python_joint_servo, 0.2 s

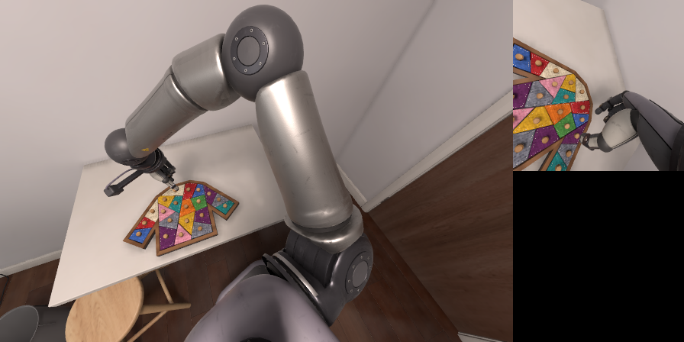R joints 140 10 39 104 117 53 -115, 465 -24 161, -34 -16 -93, 94 -4 -33, 26, tips 13 13 104, 13 66 105, 6 37 62, -8 34 55. Torso joints 720. Base. Head -40 55. Camera 106 -47 601, 43 -36 -82, -64 -77 0
arm.servo_j([2.450, 0.174, 0.674, 1.818, 2.044, 0.922, -2.015])
arm.gripper.move(0.026)
arm.move_thumb(0.013, 0.013, 0.104)
arm.move_index(0.013, 0.066, 0.105)
arm.move_middle(0.006, 0.037, 0.062)
arm.move_ring(-0.008, 0.034, 0.055)
torso.move(0.720)
base.move(0.000, 0.000, 0.000)
head.move(-0.699, 0.967)

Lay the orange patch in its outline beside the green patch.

finish()
